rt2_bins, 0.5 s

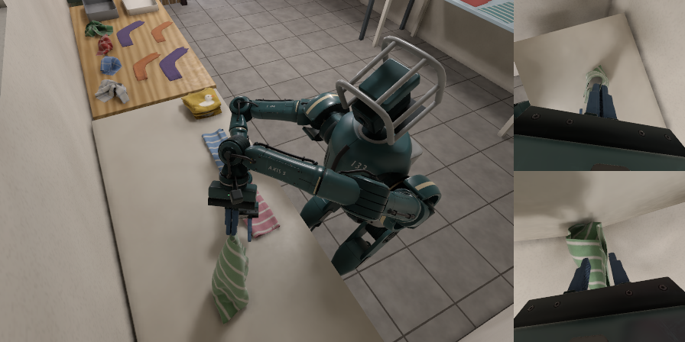R 489 18 966, 40 88 -25, -91 41 1, 34. L 547 93 1193, 27 41 -87, 85 -53 1, 2. Base. Camera 663 458 1879, -29 -57 -77, -90 44 1

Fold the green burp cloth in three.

0 130 133 126 128 128 128 176 128 128 128 128 128 128 255 128 128 128
